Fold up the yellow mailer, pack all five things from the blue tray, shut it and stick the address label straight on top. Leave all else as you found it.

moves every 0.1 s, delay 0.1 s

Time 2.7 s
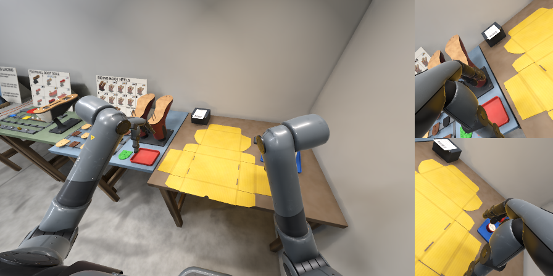C541 R553596336500600500516500599096t517487622i529606624m506607625r482607621e562619260 L433597357500600501483501402096t517513622i529394623m506393625r482393621e402607270 E510542

hold
R500498500 L500498500
R500495500e500495500 L500495500e500495500
R500490500e500489499 L500490500e500489499
R500485500e500484499 L500485499e500484499
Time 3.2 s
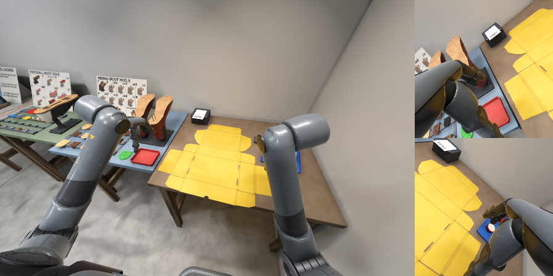C541 R553596336500600500516500599096t517487622i529606624m506607625r482607621e562620260 L433597357500600501483501402096t517513622i529394623m506393625r482393621e402607270 E510542

R500480499e500481500 L500480499e500481500
R500476499e500478503 L500476500e500478502
R500474500e500477505 L500474500e500477504
R500477500e500479503 L500477500e500479502
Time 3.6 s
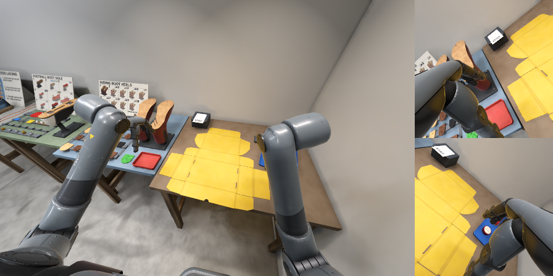C541 R553595336500600500516500599096t517487622i529606624m506607625r482607621e562620260 L433596357500600501483501402096t517513622i529394623m506393625r482393621e402607270 E510542

R500479500e500480501 L500479500e500480501
R500481500e500481499 L500481500e500481499
R500481500e500480499 L500480500e500480500
R500480500e500480500 L500480500e500480500
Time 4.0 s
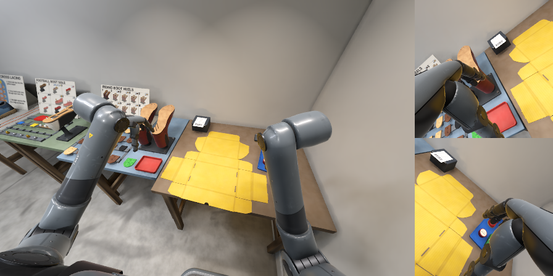C541 R553595336500600500516500599096t517487622i529606624m506607625r482607621e562618261 L433595357500600501483501402096t517513622i529394623m506393625r482393621e402606271 E510542

R500480500e500480500 L500480500e500480500
R500481500e500481499 L500481500e500481499
R500480500e500480499 L500480500e500480500
R500479500e500479500 L500479500e500479500
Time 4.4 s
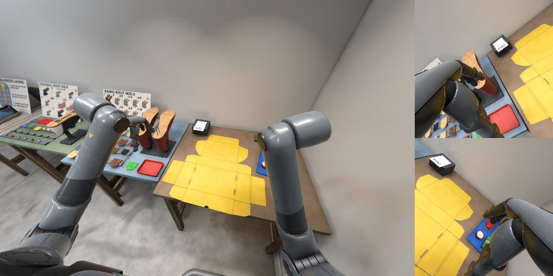C541 R553595336500600500516500599096t517487622i529606624m506607625r482607621e562619261 L433595357500600501483501402096t517513622i529394623m506393625r482393621e402607271 E510542

R500481500e500480499 L501480500e500480499
R500480500e500480499 L501480500e500480499
R501478499e500479500 L500479500e500479500
R501479499e500479500 L500479499e500479500
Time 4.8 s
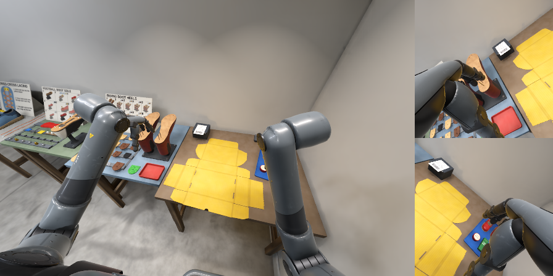C541 R553595336500600500516500599096t517487622i529606624m506607625r482607621e562618261 L434595357500600501483501402096t517513622i529394623m506393625r482393621e402606271 E510542

R500480500e500480500 L500479499e500480500
R500481500e500480500 L500480500e500480500
R500480500e500480500 L500481500e500480500
R500480500e500480500 L500480500e500480500
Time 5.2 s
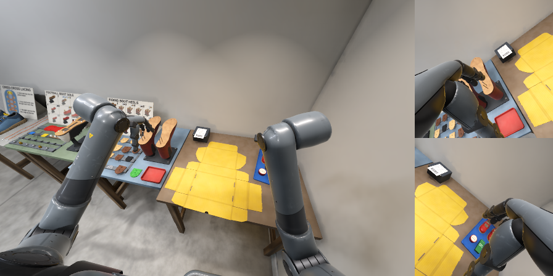C541 R553595336500600500516500599096t517487622i529606624m506607625r482607621e562618261 L434595357500600501483501402096t517513622i529394623m506393625r482393621e402606271 E510542

R500481500e500481498 L500481500e500481499
R500485500e500482495 L500485500e500482496
R500491499e500488495 L500491500e500488496
Re500495498
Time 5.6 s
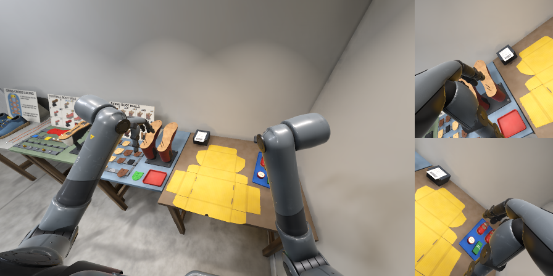C541 R553596336500600500516500599096t517487622i529606623m506607625r482607621e562620260 L433597357500600501483501402096t517513622i529394623m506393625r482393621e402607270 E510542

R500499500
hold
L500499500
hold
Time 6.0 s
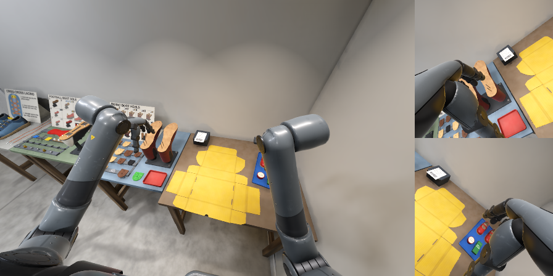C541 R553596336500600500516500599096t517487622i529606623m506607625r482607621e562619259 L433597357500600501483501402096t517513622i529394623m506393625r482393621e402606270 E510542

hold
B500500507
B500500521
R499500501 L499500500 B500500538
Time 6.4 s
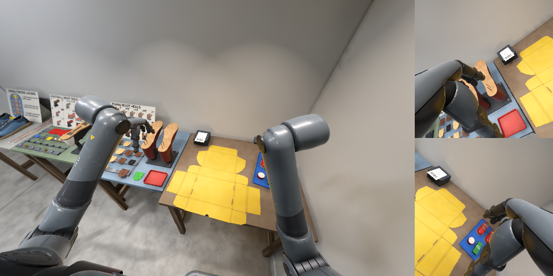C541 R553596336500600500516500599096t517487622i529606623m506607625r482607621e562619259 L433597357500600501483501402096t517513622i529394623m506393625r482393621e402606270 E510542

B500500552
R496499500 L496500499 B500500562
B500500568
B500500571
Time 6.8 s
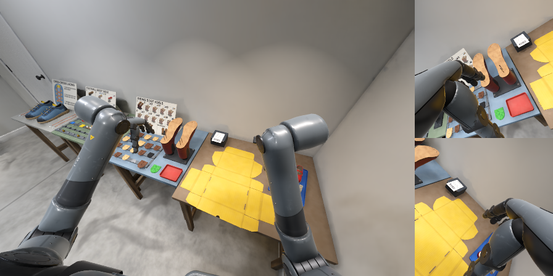C541 R552596336500600500516500599096t517487622i529606623m506607625r482607621e562619260 L433597357500600501483501402096t517513622i529394623m506393625r482393621e402606269 E510542

B500500569
B500500563
B500500554
B500500542
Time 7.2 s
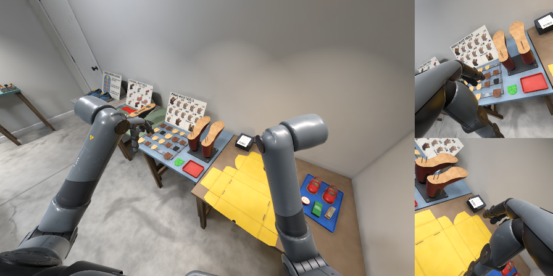C541 R552596336500600500516500599096t517487622i529606623m506607625r482607621e562619260 L433597357500600501483501402096t517513622i529394623m506393625r482393621e402606269 E510542

B500500527
R502500499 L502499500 B501500512
R504500499 L504499501 B507500501
B520500498
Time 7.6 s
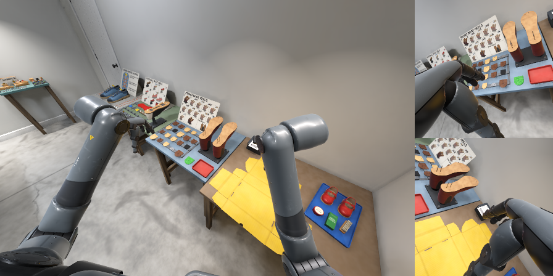C541 R553596336500600500516500599096t517487622i529606623m506607625r482607621e562619260 L433597357501600501483501402096t517513622i529394623m506393625r482393621e402607270 E510542

L502501503 B535500499
B547500500
B553500500
B554500500
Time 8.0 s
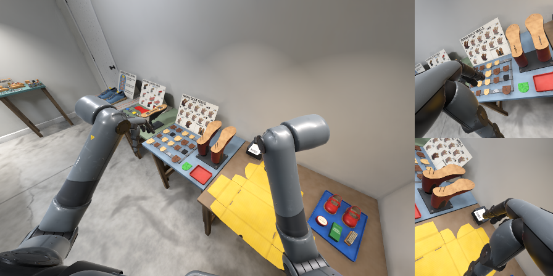C541 R553596336500600501516499599096t517487622i529606623m506607625r482607621e562619257 L434596357500600501483501402096t517513622i529394623m506393625r482393621e401607267 E510542

B548500500
B539500500
B524500500
B510500499
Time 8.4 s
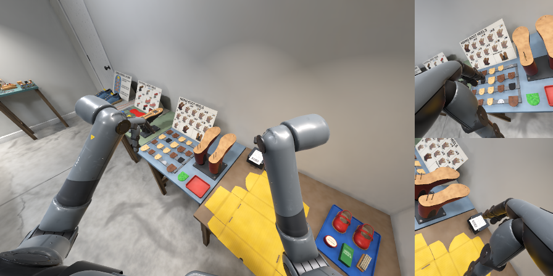C542 R553597336500600500516500599096t517487622i529606623m506607625r482607621e561619257 L433597357500600500483500402096t517513622i529394623m506393625r482393621e401606267 E510542

B501500490
B499500473
L501499498 B499500454
R504501501 B500500441
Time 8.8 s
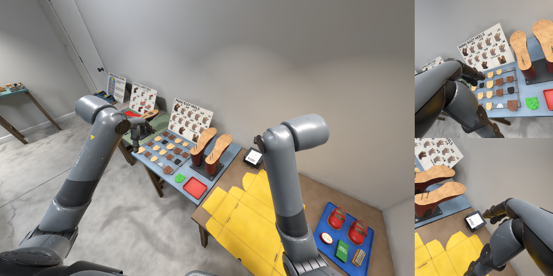C541 R553596336501600501516499599096t517487622i529606623m506607625r482607621e563619261 L434597358501600501483501402096t517513622i529394623m506393625r482393621e403607271 E510542

L505501504 B500500436
B500500438
B500500444
B500500457
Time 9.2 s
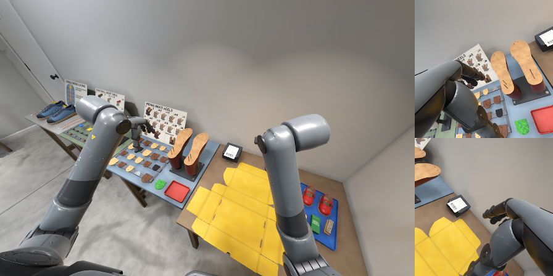C542 R553596336500600500516500599096t517487622i529606623m506607625r482607621e562619259 L434597357500600501483501402096t517513622i529394623m506393625r482393621e401606270 E510542

B500500474
R498500501 L498500500
R497500502 L497501500
hold
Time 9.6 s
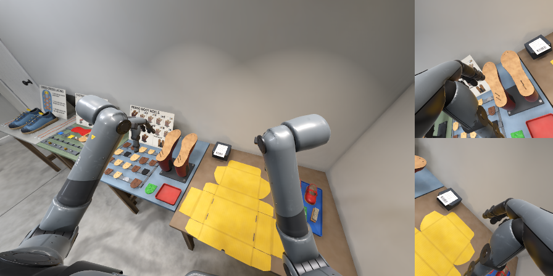C541 R553596336500600500516500599096t517487622i529606623m506607625r482607621e562619260 L434597357500600501483501402096t517513622i529394623m506393625r482393621e401606270 E510542

hold
R501500499
hold
hold
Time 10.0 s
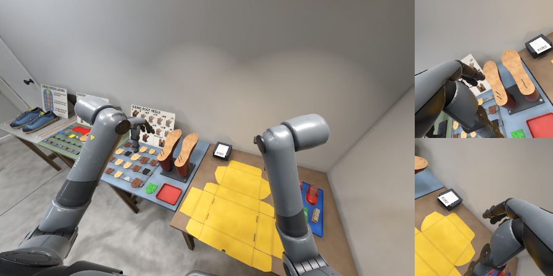C541 R553596336500600500516500599096t517487622i529606623m506607625r482607621e562619260 L433597357500600501483501402096t517513622i529394623m506393625r482393621e402606270 E510542

hold
hold
hold
E496502
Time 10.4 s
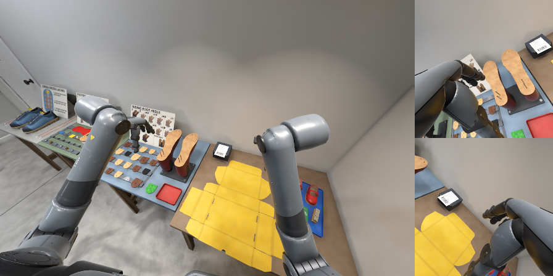C541 R553596336500600500516500599096t517487622i529606623m506607625r482607621e562619260 L434597357500600501483501402096t517513622i529394623m506393625r482393621e402606270 E510542

E476509
E447520
E420530
E408534
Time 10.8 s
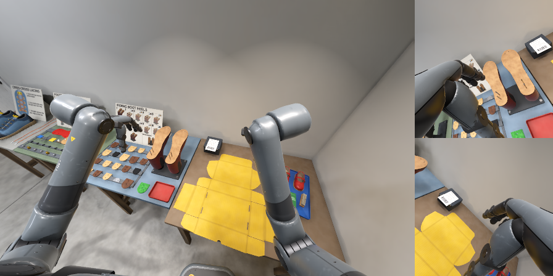C544 R538595342500600500503500600096t517487622i529606623m506607625r482607621e557618268 L417596348500600501496501400096t517513622i529394623m506393625r482393621e397605257 E502544

E418530
E446520
hold
hold
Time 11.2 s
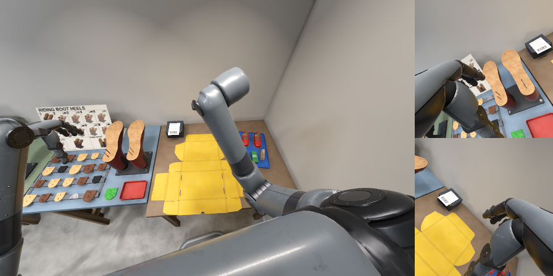C551 R499593350500600500470500596096t517487622i529606623m506607625r482607621e542616286 L383593316500600501528501404096t517513622i529394623m506393625r482393621e394603224 E483551

hold
hold
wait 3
R501503499499502500500
R504511498497506501500
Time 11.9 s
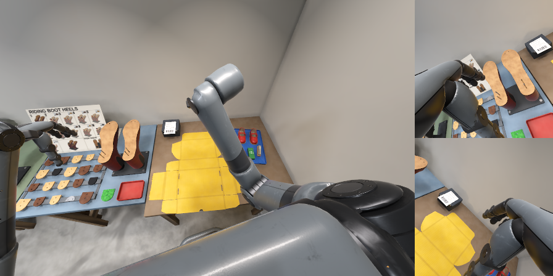C552 R498593350500600500471500596096t517487622i529606623m506607625r482607621e541616286 L382593315500600501530501404096t517513622i529394623m506393625r482393621e394603222 E483552

R508522496495511502500e511508486
R513534493493517503500e518510480
R518543489492523504500e521512472
R522551484491528504500e522513465
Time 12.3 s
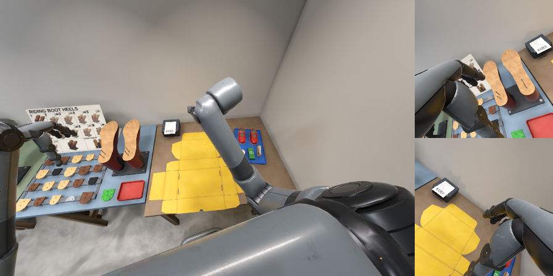C552 R503607347494599490495509599096t517487622i529606623m506607625r482607621e548620277 L382593315500600501530501404096t517513622i529394623m506393625r482393621e394603222 E483552

R524556479490532503500e524511460
R528559473491535502500e526508454
R531559467492535501500e527504450
R532557462494535500500e527500449
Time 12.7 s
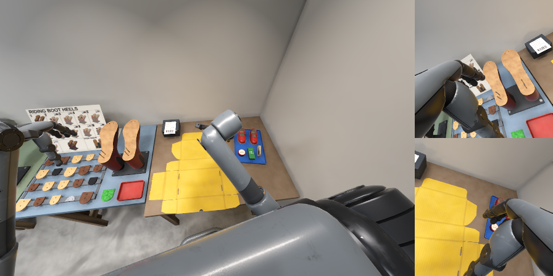C552 R513629337484597483537522590096t517487622i529606623m506607625r482607621e556623263 L382593315500600501530501404096t517513622i529394623m506393625r482393621e394603222 E483552

R533553458495535499500e525496449
R532546457497532497500e522492452
R529540456498529496500e519488455
R526533458499525496500e516487460
